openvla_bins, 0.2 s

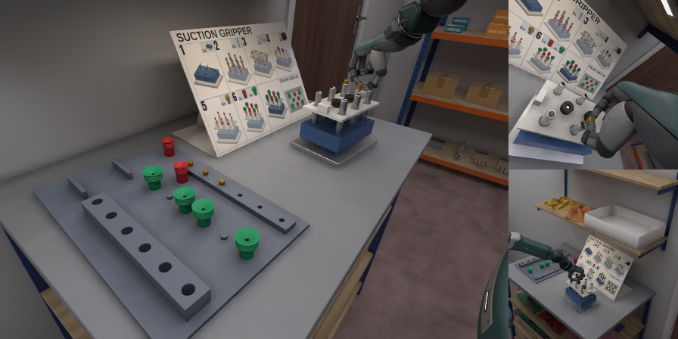R 252 -194 694, -7 81 58, -40 -55 73, 2, tips 18 34 107, 19 56 108, 7 45 62. Base. Camera 365, 5 -84 -54

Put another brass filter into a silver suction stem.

129 131 130 128 128 128 1 128 128 128 128 128 128 128 128 128 128 128 128
